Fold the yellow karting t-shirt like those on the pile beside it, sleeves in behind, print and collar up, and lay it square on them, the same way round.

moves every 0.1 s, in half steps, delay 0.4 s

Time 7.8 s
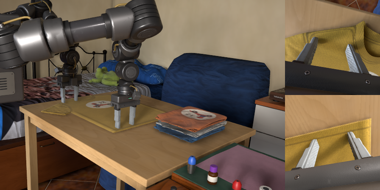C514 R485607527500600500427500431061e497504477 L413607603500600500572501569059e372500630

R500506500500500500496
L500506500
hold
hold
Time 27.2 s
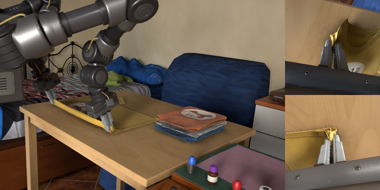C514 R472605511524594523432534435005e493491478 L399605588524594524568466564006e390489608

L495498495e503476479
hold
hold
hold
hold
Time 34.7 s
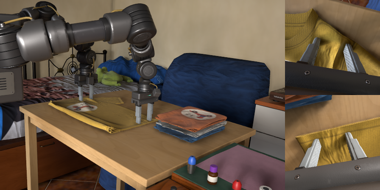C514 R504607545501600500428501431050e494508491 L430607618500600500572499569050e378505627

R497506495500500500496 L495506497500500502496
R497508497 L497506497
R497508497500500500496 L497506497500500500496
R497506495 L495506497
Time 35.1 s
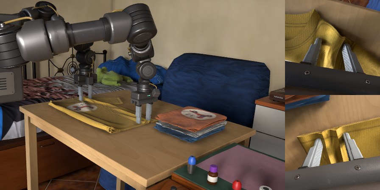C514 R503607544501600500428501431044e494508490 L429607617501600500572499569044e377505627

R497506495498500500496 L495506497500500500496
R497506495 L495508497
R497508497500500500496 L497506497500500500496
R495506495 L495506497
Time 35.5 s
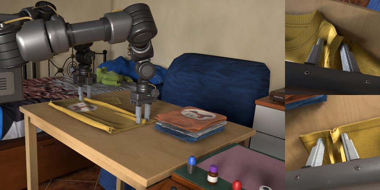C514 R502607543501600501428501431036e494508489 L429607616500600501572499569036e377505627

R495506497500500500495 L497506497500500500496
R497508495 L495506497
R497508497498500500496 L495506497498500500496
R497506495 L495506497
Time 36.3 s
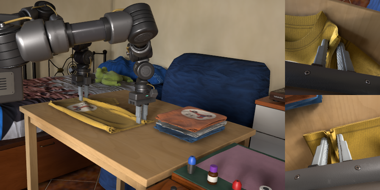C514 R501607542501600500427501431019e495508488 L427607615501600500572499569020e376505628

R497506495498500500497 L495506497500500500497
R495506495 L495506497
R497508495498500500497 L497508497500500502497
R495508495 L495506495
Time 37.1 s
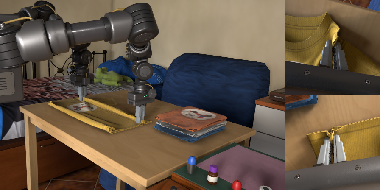C514 R500607541501600500427501431007e495508487 L426607614500600501572499569005e376505628

R500508498
hold
hold
R500506498
hold
hold
R500508498
hold
hold
R500506498
hold
hold
R500508498
hold
hold
R500506498
hold
hold
R500508498
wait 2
R500506498
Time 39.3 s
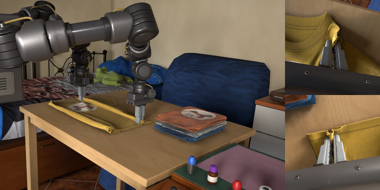C514 R499607540501600500427501431007e495508487 L426607614500600501572499569005e376505628

hold
hold
R500508498
hold
hold
R500506498
hold
hold
R500508498
hold
hold
R500506498
hold
hold
R500508498
hold
hold
R500506498
hold
hold
R500508498
hold
hold
R500506498
hold
hold
R500508500
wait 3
R497500495 L495500495
R491492490 L490494490
R486484485 L484484485
R481476482 L482476484
R479472480 L480470482
R479468478 L477470481
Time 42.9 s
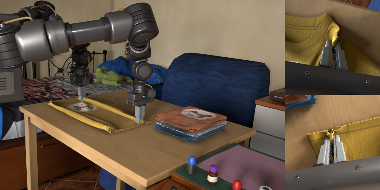C514 R499607540501600500427500431007e495507486 L425607613500600501572500569004e375504628

R476466477 L477466479498500500500
R476464475 L474464475
R473462473 L473460473
R471460472500500502500 L469458474
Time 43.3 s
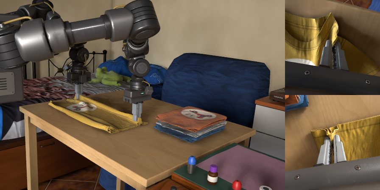C514 R495602536501600500427501431007e496504481 L421602610500600501572499569004e372500629

R471458470e495466470 L469458472e481462496
R471456470 L469456470
R469456470 L469456470
R469456470 L469456470
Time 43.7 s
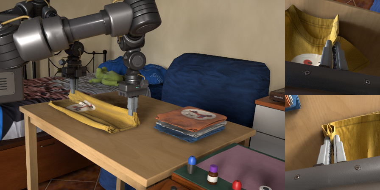C514 R490595531501600500427501431007e496498475 L416595605500600500572500569004e368494630

R469454470 L469456470
R470456468 L469456470
R471456470 L469456472
R471458470 L469458472
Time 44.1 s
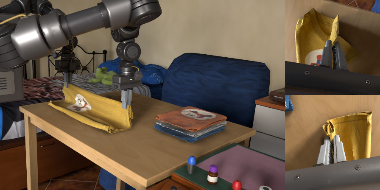C514 R484586525500600501427500431007e495492469 L410586599500600500572500569004e363487629

R473460473 L471460474e476464487
R474464475 L474464475e478466486
R476466477 L476464477e479470488
R479468478 L477468479e480474492
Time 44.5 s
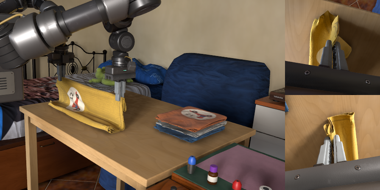C514 R478577519500600500427500431007e493486463 L404577593500600500572500569004e359480627

R479470480 L478470483
R481474482 L482476484
R484478485 L484478485
R489484488 L487482489
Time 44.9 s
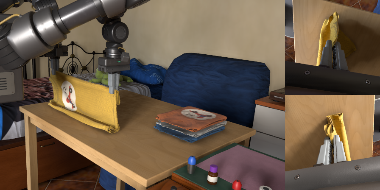C514 R473570514500600500428500431007e491481457 L398569588500600500572500569004e354474625

R494490493 L492490494
R497496497
L500500500
hold
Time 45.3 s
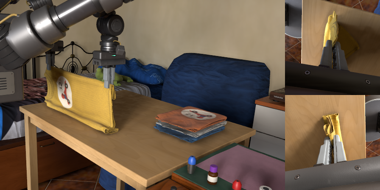C514 R469565511500600500427500431007e489478454 L395564585500600500572500569004e351470623

hold
hold
hold
hold
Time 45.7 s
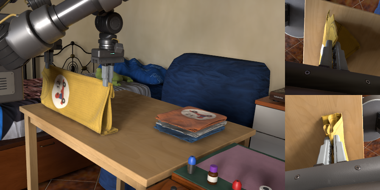C514 R469564510500600500427500431007e489478454 L394564584500600500572500569004e351470623

hold
hold
hold
R503506503498500500500e501498504 L503506503498500500500
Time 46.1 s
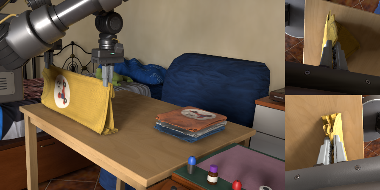C514 R469564510500600500427500431007e489478454 L394564584500600500572500569004e351470623

R508512506498500502500e500502510 L506512507498500502500
R511518512497500503500 L511518512497500503500
R513520513497500503500 L513520513497500503500
R515522513497500503500 L516522515497500503500
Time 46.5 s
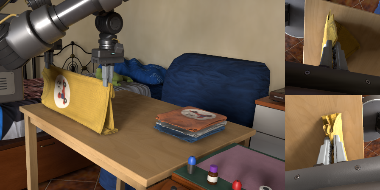C514 R469564510500600500427500431007e489478454 L394564584500600500572500569004e351470623

R516524515497500503500 L514524515497500505500
R516526517497500503500 L516526515497500505500
R519528518497500505500 L518528516497500505500
R521530520497500505500 L521530520497500503500
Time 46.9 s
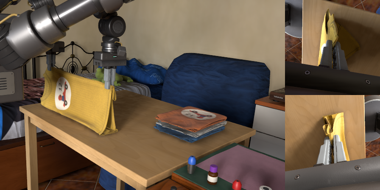C514 R471568512498600498428497431007e490480458 L396567587498600497572503569004e354474625

R521532520495500505500 L521530522495500503500
R521532522495500503500 L521532522495500505500
R521532522495500503500 L523534521495500505500e525522501
R524534523495500505500 L523534521495500505500e525522501
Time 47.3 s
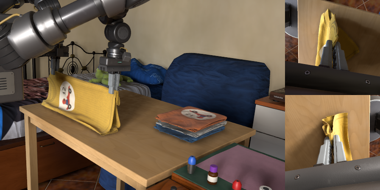C514 R475573516494600495428493431007e492485463 L400573590494600495572508569004e357479627

R524534523495500505500 L526532523495500505500
R524534523495500505500 L524534523495500505500
R524532525495500505500 L524534525495500505500
R526532525495500505500 L526534525495500505500
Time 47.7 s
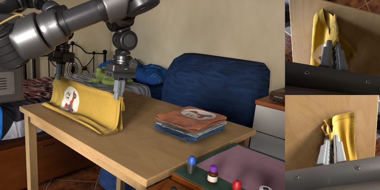C514 R479580520491599491428488432007e493489470 L405580594491599491572513568004e362484628

R526532525495500505500 L526532525495500505500
R526532523495500505500 L526532525495500505500
R524530525495500505500 L526530523495500505500
R522530526495500505500 L524530523495500505500
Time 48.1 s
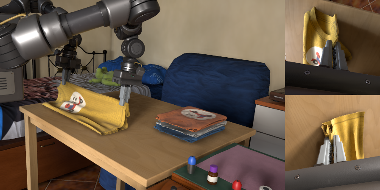C514 R484587525487598488429482432006e494494478 L410586599487598487571518568004e367491628

R522528524495500505500 L523528521495500505500
R523526521495500505500 L521526522495500505500
R523524521495500503500 L523524519497500505500
R521522520495500503500 L521522520497500503500
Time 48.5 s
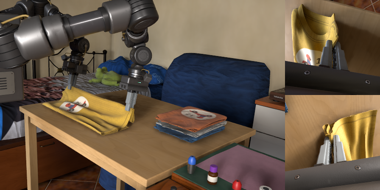C514 R489593530483597484430477433006e493500487 L415593604483597483570524567004e373497627

R519522518495500503500 L520520518497500503500
R516520517497500503500 L519518518497500503500
R516518515497500503500 L516518515497500505500e524528488
R515514513497500503500 L515514513e521530491
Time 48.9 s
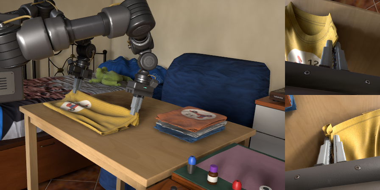C514 R494598535479596480431472434006e491505496 L420598608479596480569529566004e379502625

R513514513 L513514511497500503500e520524489
R509512512498500502500 L511512512
R509510510498500502500 L509510510498500502500
hold
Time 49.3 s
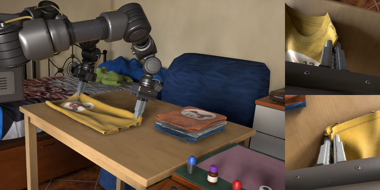C514 R497602538477595478432468435006e488509504 L424602612477595478569532565004e384507623

R502502502
L500500500
hold
hold
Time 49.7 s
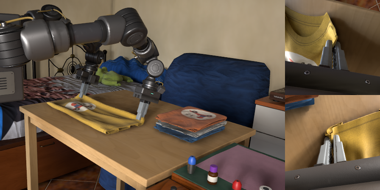C514 R499605541475594476432466435006e485512508 L426604614475594476568534565004e387509620

hold
hold
hold
R505498503503500497506 L503498505503500495508
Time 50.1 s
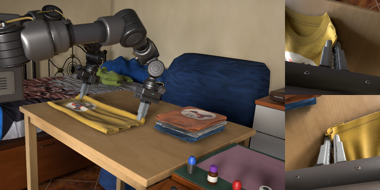C514 R500605541475594476432466435006e485512508 L426605614475594476568534565004e387509620

R510498508506500492519 L508498508506500492520
R510496510510500490500 L510498510510500490500
R510496510510500490531 L510498510510500490519
R510496510510500490500 L511498512510500490500
R510498510510500490516 L510498510510500490513
R512498509510500490500 L510498510510500490500
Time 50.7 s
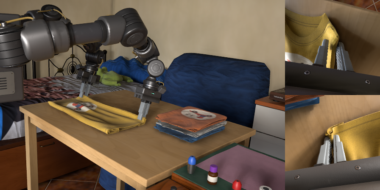C514 R501605542479596480431471434020e487511506 L427604615479596480569529566024e385508622

R510496510510500491500 L510498510510500490500
R510494510508500492500 L510496510508500492500
R510492510505500495500 L509492510
R510488510505500495500 L509486510503500497500
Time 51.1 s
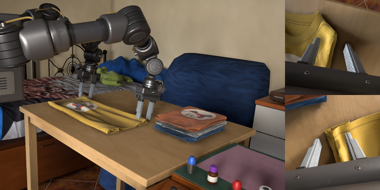C514 R503604544486598486429481432050e489509501 L429604618487598487571519568050e382507624

R509482510505500495500 L509482510505500495500
R505476505507500494500 L507476505507500494500
R502470502507500494500 L502472502506500492500
R495466495507500494500 L495468495506500492500
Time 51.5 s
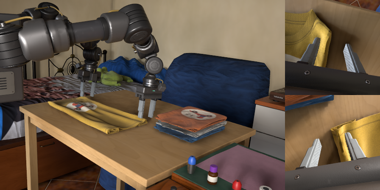C514 R506603546491599491428487431050e490508499 L431603620490599491572513568050e381506624

R490464492505500495500 L490464492506500492500
R485462487505500495500 L485462487505500495500
R484464483505500495500 L482462484505500495500
R483466481505500495500 L481466482e478470503
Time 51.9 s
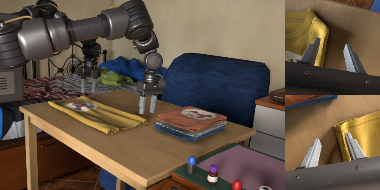C514 R506597546495600496428493431050e491504495 L432597620495600495572506569050e378501625

R484474483503500495500 L484472485503500497500e484472500
R490484490 L490486490
L497496497
hold
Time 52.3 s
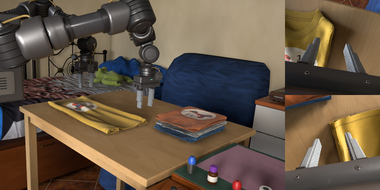C514 R503590543499600499428499431050e492498487 L429590617499600499572501569050e373495627

hold
hold
R484498500500494500500 L506498490500506500500
R465498500500488500500 L516496482500512500500
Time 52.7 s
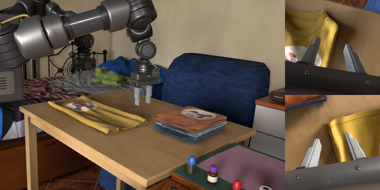C514 R502588542500600500428500431050e493497485 L428588616500600500572500569050e372493627

R451496501500484500500 L524496472500518500500
R447496500500480500503 L527496467500520500503
R441496501500478500500 L529498465500522500500
R434498501500476500504 L531498464500524500500
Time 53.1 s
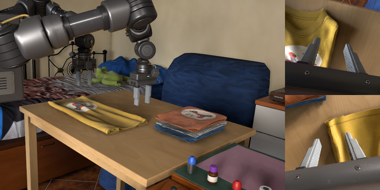C514 R499588542500600500431500428050e492496485 L429588614500600500575500566050e373493626

R429498502500472500500 L534498461500528500500
R427498502500470500500 L536498459500530500503
R427498502500468500500 L537498457500532500500
R425500503500466500503 L537500457500534500500e536494459
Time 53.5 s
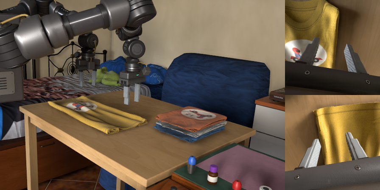C514 R487587543501600500442500419055e492494486 L435587608500600500584500554053e379493621

R425502503500464500500 L538502459500534498500e535494457
R425504505500464500500 L537504457500536498504
R428506506500462500500 L536506459500538500500
R432506507500462500504 L534506461500540500500
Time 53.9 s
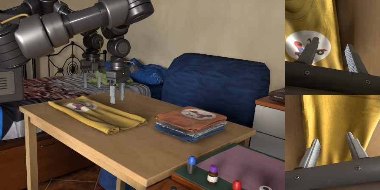C514 R472587543501600500461501408058e489493490 L442587599499600500594501534056e387492613

R436508506500462500500 L533510464500540500500
R438512506500460500500 L531512464500538498504
R443514509500460500500 L527514467500538498500
R449514510500460498504 L524514472500540500500
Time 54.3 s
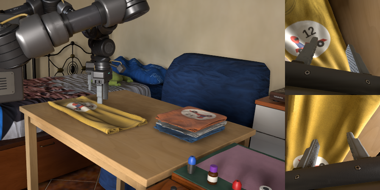C514 R457588544502600501487501401062e486492497 L450588591499600500600501508060e394492604

R455516510500462498500e476502538 L523516476500540500500
R461518509500462500500e477504534 L521518477500538500503e520520479
R467518510500464500500 L516518480500534500500e517522484
R472520511500466500503 L514518482500534500500e514524489
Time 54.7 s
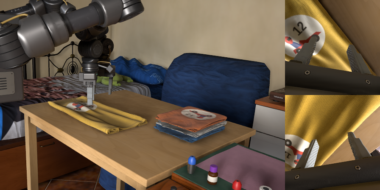C514 R446590546502600501515501401066e481493505 L456591584500600500598500481064e399494597

R476520512502468500500 L511520487500532498500e514524491
R482520510502468500500 L512520489500532498503e511526495
R486518509500470500500 L508520490502528500500e509520494
R490518509500474498500 L506518492502526500500e509518494
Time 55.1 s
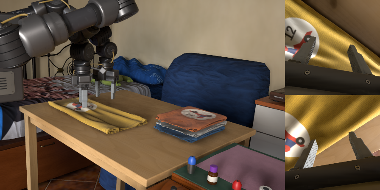C514 R439594548502600502539500408069e477494512 L459594580499600500590501456067e403498593

R492516508500478498500 L505516495500524500500e505516497
R494516508500480500503 L503516495500522500500e504520501
R495514507500482500500 L502514498500518500500e504514499
R497512507500484500500 L502512498500514500503
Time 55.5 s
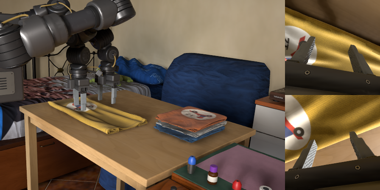C514 R436598550502600502558501418069e475497516 L461598578500600500579500439070e405502592

L500508498500508500500
L500502500
hold
R500500500
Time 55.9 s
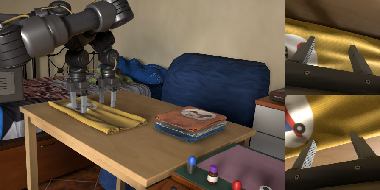C514 R435601552503600503568500427072e474499518 L462601577500600500570500429070e406505591

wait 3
R500504500 L498504500
R500514500 L498514500
R500522500 L500522500
R500524500 L502526500
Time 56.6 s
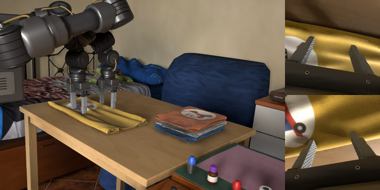C514 R435601552502600503569500427072e474499518 L462602577500600500569500428073e406506591

R500520500 L502520500
R500512500 L500514498500500500497
R500508500 L498508500500500500509
L500508500
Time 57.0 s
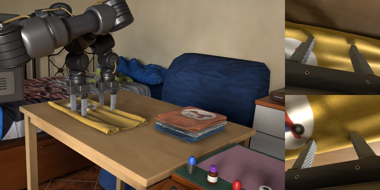C514 R435605552502600503569500427072e474502519 L462605577500600500569500428073e407508591

hold
R500506500 L500506500
hold
hold
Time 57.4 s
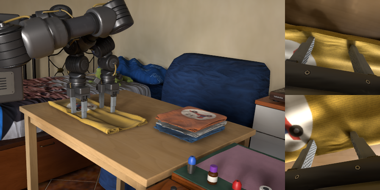C514 R435607552503600503569500427072e474504519 L462607577500600500569500428072e407509591

hold
hold
hold
hold
R500506500500498500494 L500506500500500500494
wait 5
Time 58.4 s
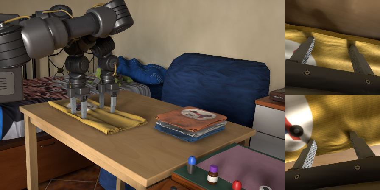C514 R435607552503600503569500428066e474504519 L462607577500600500569500428072e407509591

R502506500500500500495 L500508500500502500494
hold
L498506500
hold
R500506500500500500494 L500506500498500502495
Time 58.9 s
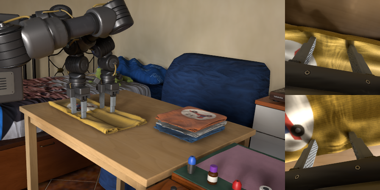C514 R435607552503600503569500428062e474504519 L462607577500600500569500428061e407509591

hold
L500508500500500500500
hold
R502506500498500500495 L500506500500500500494
hold
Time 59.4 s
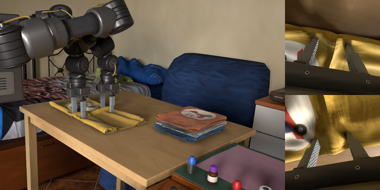C514 R435607552503600503569501428056e474504519 L462607577500600500569500427056e407509591

hold
hold
R500508500500500500494 L500508500500500500495
hold
